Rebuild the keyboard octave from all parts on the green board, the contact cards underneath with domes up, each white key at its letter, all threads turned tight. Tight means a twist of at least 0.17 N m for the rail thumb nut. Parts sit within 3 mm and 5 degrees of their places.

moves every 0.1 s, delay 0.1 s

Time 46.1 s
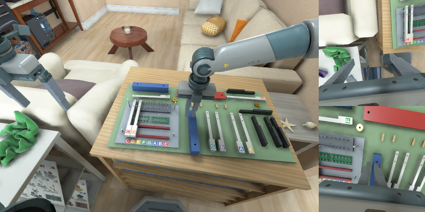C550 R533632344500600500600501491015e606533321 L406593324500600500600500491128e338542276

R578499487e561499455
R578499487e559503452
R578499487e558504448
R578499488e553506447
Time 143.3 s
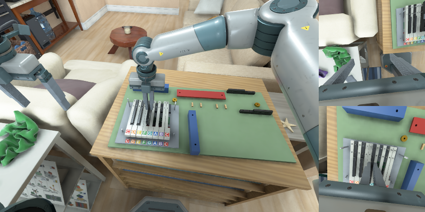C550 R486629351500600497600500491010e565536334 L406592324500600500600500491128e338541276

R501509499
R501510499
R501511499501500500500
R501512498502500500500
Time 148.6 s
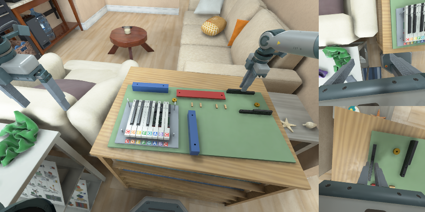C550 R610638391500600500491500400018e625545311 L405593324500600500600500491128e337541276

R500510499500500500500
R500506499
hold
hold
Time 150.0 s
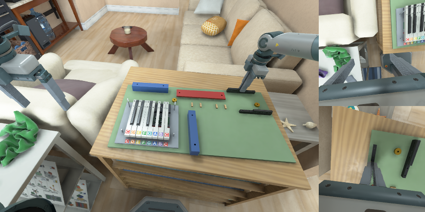C550 R609639391500600500492500400010e625546311 L405593324500600500600500491128e337541275

R461447485500485500500e499467496
R447451480499480501500e495467498
R436466476499476501500
R431480474499473501500
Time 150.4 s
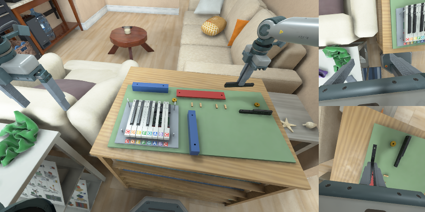C550 R598624387500600501507501400010e626537309 L405593324500600500600500491128e337541276

R428491473499472501500
R427496473499472501500
R427498473499472501500e479493514
R427499473499472501500
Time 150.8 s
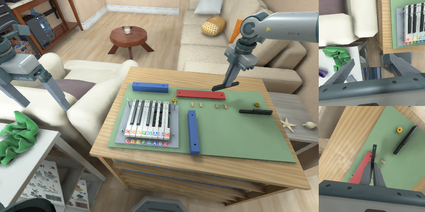C550 R576620380500600500535500406010e623532310 L405593324500600500600500491128e337541276

R426499473500472501500
R427500473499472501500
R427500473499472501500
R428500473499472501500e462498522
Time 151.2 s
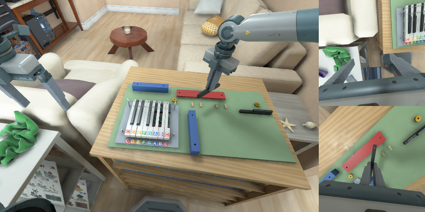C550 R554620372500600499561500421010e615530315 L405593324500600500600500491128e338541276

R427499473500471501500e459498522
R427499473500471501500e455498522
R427499473500472501500e453499521
R427499473499472501500e450501521
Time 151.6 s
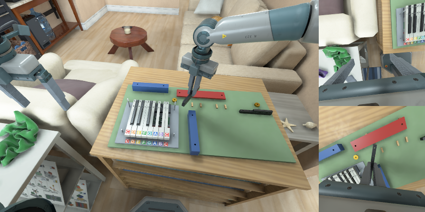C550 R531621364500600499582500443010e603529322 L405593324500600500600500491128e338541276

R428499473499472501500e447502520
R429500473499472501500e444504519
R432504474499473501500e445508517
R438510476499476501500e447512515
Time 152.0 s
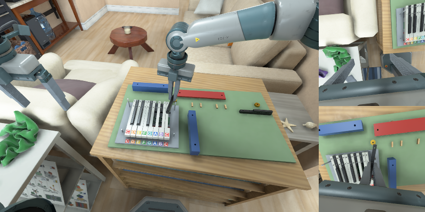C550 R509621357500600498595499469010e588529328 L406593324500600500600500491128e338541276

R451513481500481501500
R465514486500486501500
R480511492
R491508495
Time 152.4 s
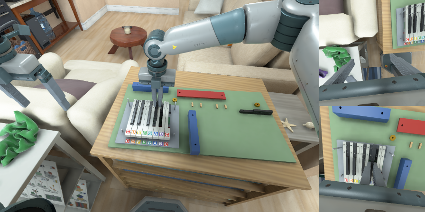C550 R495624352500600497599500489010e574532332 L406593324500600500600500491128e338541276

R497506497
R500504498
R501503499
R501503499
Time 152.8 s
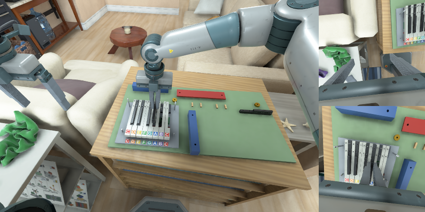C550 R493627351500600497600500491010e572534333 L406593324500600500600500491128e338541276

R501503499
R501503499
hold
R501502499
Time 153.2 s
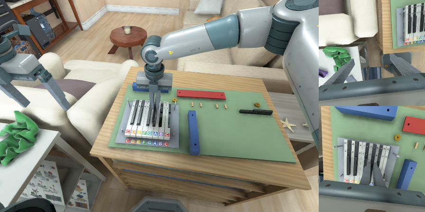C550 R493628351500600497600500491010e572534333 L406593324500600500600500491128e338541276

hold
R501501499
hold
hold
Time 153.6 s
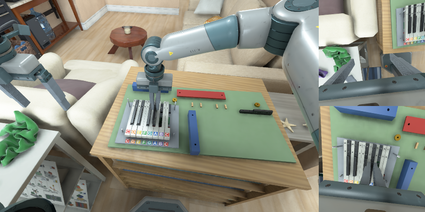C550 R493628351500600497600500491010e572535333 L406593324500600500600500491128e338541276

hold
R501500499
R501501499
R501503499
R501505498
R501508498
R501509498
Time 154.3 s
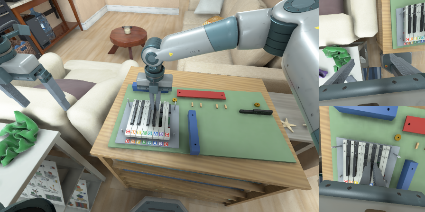C550 R493629351500600497600500491010e572535333 L406593324500600500600500491128e338541276

R501511499501500500500
R501511499
R501512499502500500500
R501512499503500500500
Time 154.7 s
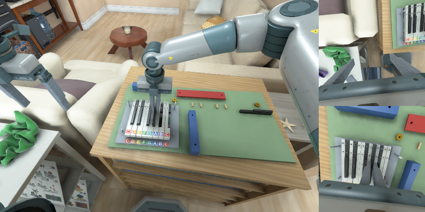C550 R493633351500600497600500491010e571537333 L406593324500600500600500491128e338541276

R501509498503500500500
hold
hold
hold
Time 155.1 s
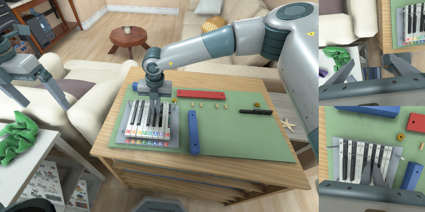C550 R493636351500600500600500491010e571539333 L406593324500600500600500491128e338541276

hold
R500499499500500500510
R500499499500500500508
hold
R501499499
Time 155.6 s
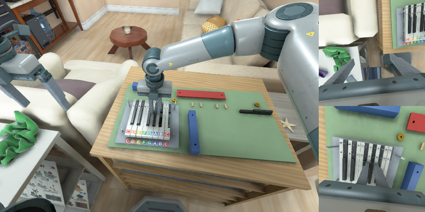C550 R493636351500600500600500491020e571539334 L406593324500600500600500491128e338541276

R501495499
R502488499
R505477500501504500500
R511467500500511500500e509477495
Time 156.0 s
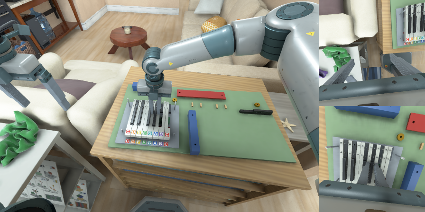C550 R493635351500600500600500491018e571538333 L406593324500600500600500491128e338541276

R523467500500524500500
R537475500500539500500
R549486501500553500500
R559494502500563500500e546485485
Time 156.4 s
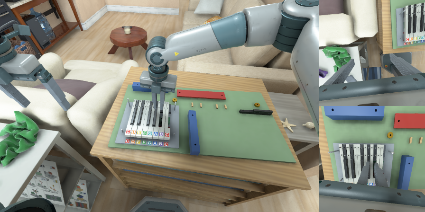C550 R498627351500600500596500472018e577531331 L406593324500600500600500491128e338541276

R563497503500568500500e548486483
R565498502500571500500e550486480
R566498501500572500500e548488479
R566499501500573500500e549490477
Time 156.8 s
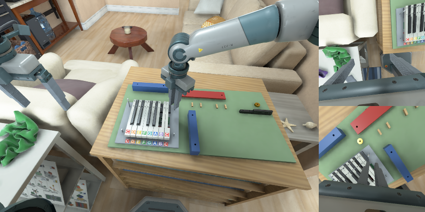C550 R516625352500600501557501418018e591526326 L406593324500600500600500491128e338541276

R567499502500573500500e548491475
R567499502500573500500e546492474
R567499502500573500500e544493473
R567499502500573500500e542494472
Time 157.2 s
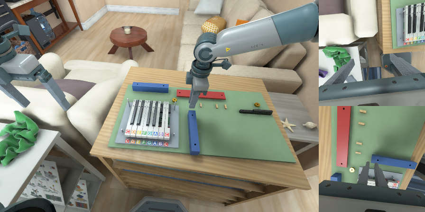C550 R536625353500600501484501401018e606523319 L406593324500600500600500491128e338541276

R566499502500573500500
R566499502500573500500e546508469
R566499502500573500500
R567499502500573500500e544516468
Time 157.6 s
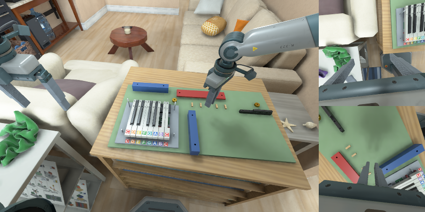C550 R555625354500600500420500440018e619522310 L405593324500600500600500491128e338541276

R567500502500573500500e542518467
R567500502500573500500
R567500502500573500500
R567499502500572499500e532517468
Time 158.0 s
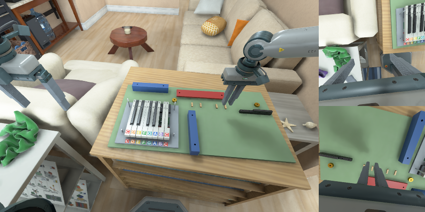C550 R575625355499600500401499512018e633527299 L405593324500600500600500491128e337541276

R567502502500572499500
R566507502500572499500
R564515502500570500500
R560524502500566500500e518524481
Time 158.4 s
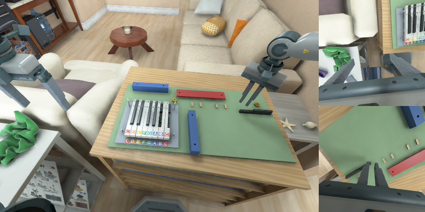C550 R595626356500600500437500577018e642532289 L405592324500600500600500491128e337541276

R551527501500556500500e514525486
R538525500500543499500
R525518500500528499500
R513510500
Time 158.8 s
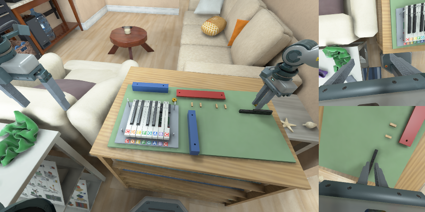C550 R612633356499600500495500600018e647538284 L405592324500600500600500491128e337541276

R506504499
hold
hold
hold
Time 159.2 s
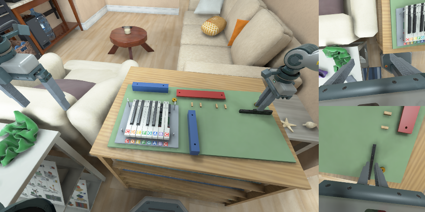C550 R615636357500600500508500600018e648540283 L405592324500600500600500491128e337541276

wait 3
R499499499
hold
hold
R499503499501501500500
R499506498501502500500
R499511498
R500513499
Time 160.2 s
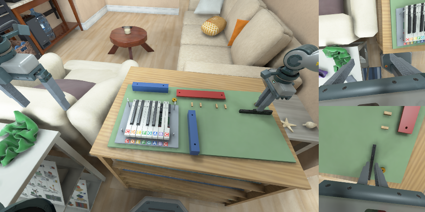C550 R615636356500600500508500600018e648540283 L405592324500600500600500491128e337541276

R500512499
R500510500
R500506499
hold
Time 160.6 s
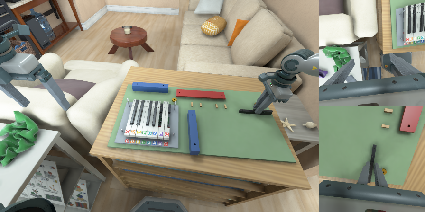C550 R615640356500600501509499600018e648542284 L405592324500600500600500491128e337541276

hold
hold
R500499499500500500482
hold
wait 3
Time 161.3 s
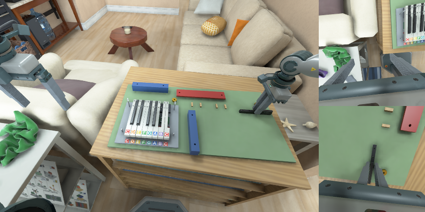C550 R615641356500600500509499600018e648542284 L405592324500600500600500491128e337541276

hold
R500498499
R500491499
R498481499500499500500
R493465499500493500500
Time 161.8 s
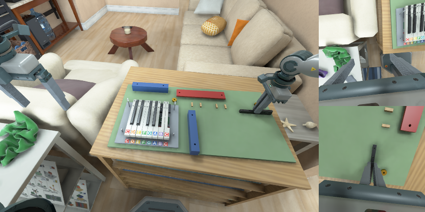C550 R615641356500600500509500600010e648542284 L405592324500600500600500491128e337541276

R485452498500483500500
R473447497500468500500
R460451497500454500500e490477509
R450465496500442499500e485482518
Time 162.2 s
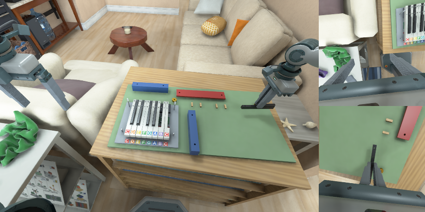C550 R611629356500600501496499600010e648538283 L405592324500600500600500491128e337541276

R443479496500434499500e482486523
R440490496500430499500e479492528
R439496496500428499500e478495529
R438498496500427500500e476498531
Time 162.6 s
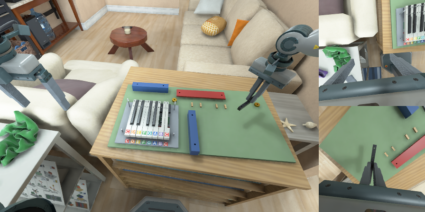C550 R595620356501600501437500577010e644532288 L405592324500600500600500491128e337541276

R438499496500427500500e474499532
R437499496500427500500e473501532
R437499496500427501500e471501532
R437500496500427501500e469501532
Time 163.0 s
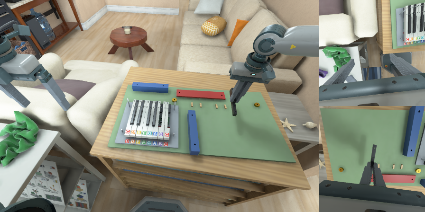C550 R577620355501600502401501512010e636532297 L405593324500600500600500491128e337541276

R438500496500427501500e467501532
R438499496501427501500
R438499495501427501500
R437499495501427501500
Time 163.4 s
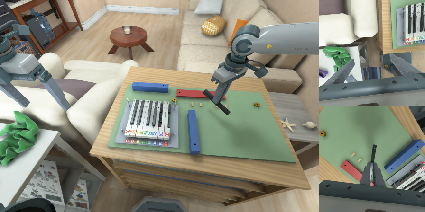C550 R558620354499600501420500439010e627531307 L405592324500600500600500491128e337541276

R438499495500427501500e457505532
R438499495500427500500e454506532
R438499495500427500500e453505530
R438500495500427501500e450507529
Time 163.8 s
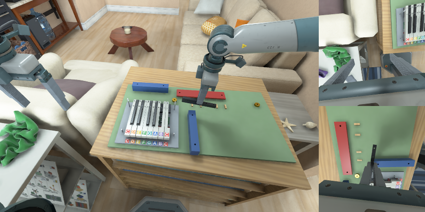C550 R539620353498600501485500401010e614533317 L405592324500600500600500491128e337541276

R439499496500427501500
R439500495500427501500
R439500495500428501500
R443505495500432500500
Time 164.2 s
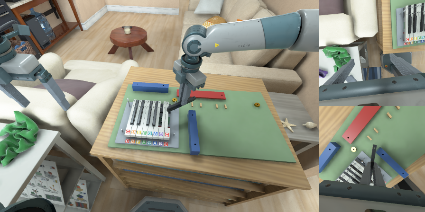C550 R520620352498600499558500418010e600535325 L406593324500600500600500491128e338541276

R448510496500438500500e450513518
R459514497500451500500
R471514497500464501500
R484512498500479501500
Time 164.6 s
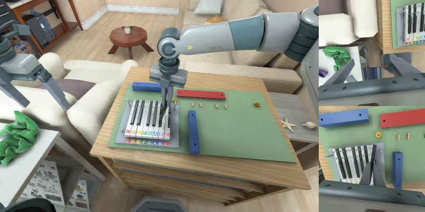C550 R504623351500600497596500472010e584539331 L406593324500600500600500491128e338541276

R493508498
R498505499
R500504499
R500504499
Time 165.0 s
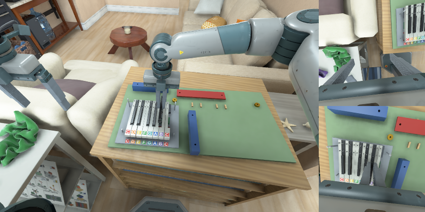C550 R499626351500600497600500490010e580541332 L406593324500600500600500491128e338541276

R500503499
R501503499
R501502499
R501502499
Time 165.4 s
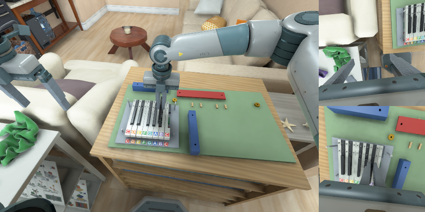C550 R499627351499600497600500490010e580542332 L406593324500600500600500491128e338541276

R501502499
hold
R501501499
hold
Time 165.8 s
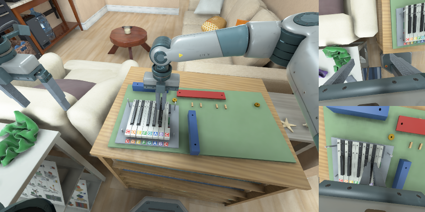C550 R499628351499600497600500490010e580543332 L406593324500600500600500491128e338541276

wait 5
R502499499
hold
hold
R502500498
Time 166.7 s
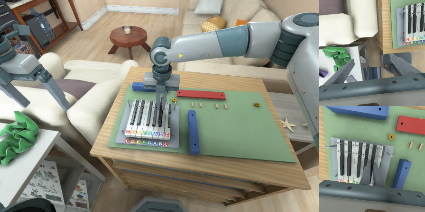C550 R499629351499600497600500490010e580543332 L406593324500600500600500491128e338541276

R502500497500499499500
R502501497
R502501497
R501503498
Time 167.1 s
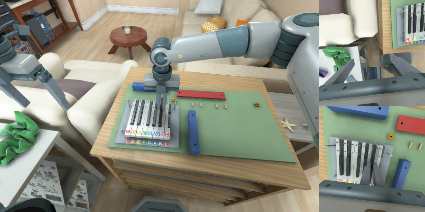C550 R500629350500600497600500491010e580543332 L406593324500600500600500491128e338541276

R501505499
R501507499
R501509499
R501510499
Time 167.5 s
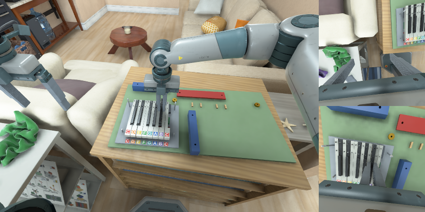C550 R500631350500600497600499491010e580544333 L406593324500600500600500491128e338541276

R501511499
R501512499502500500500
R501512498503500500500
R501509498
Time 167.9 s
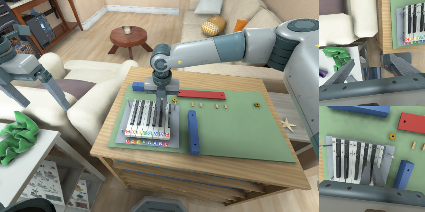C550 R500634350500600498600499491010e580546333 L406593324500600500600500491128e338541276

hold
hold
hold
hold
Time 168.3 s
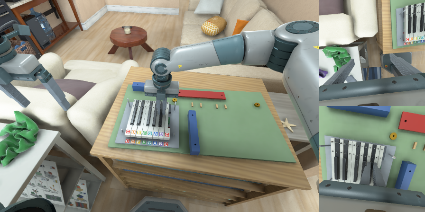C550 R500636350500600500600500491010e580547333 L406593324500600500600500491128e338541276

hold
R501499499500500500510
R501499499500500500508
hold
hold
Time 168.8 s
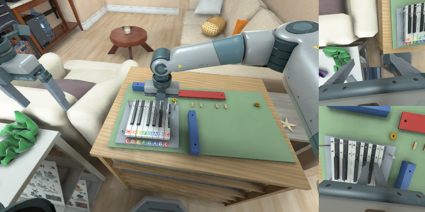C550 R500636350500600500600500491018e580547333 L406593324500600500600500491128e338541276

R500498499
R500492499
R502486499
R506483498
R514484498
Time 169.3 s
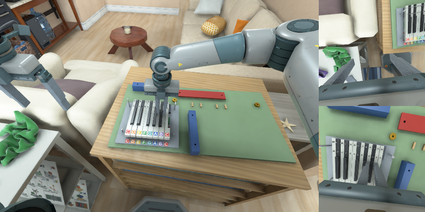C550 R500634350501600500600499491018e580546333 L406593324500600500600500491128e338541276

R528489496
R543494495
R558497493e552495483
R567498493500499500500e559495478
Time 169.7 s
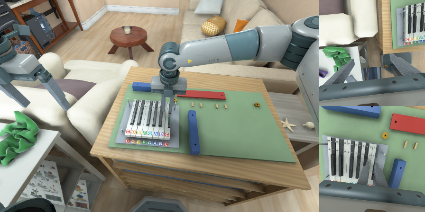C550 R508631349500600500600500491018e587544331 L406593324500600500600500491128e338541276

R569499493
R565500493500499500500
R552503493
R538505495
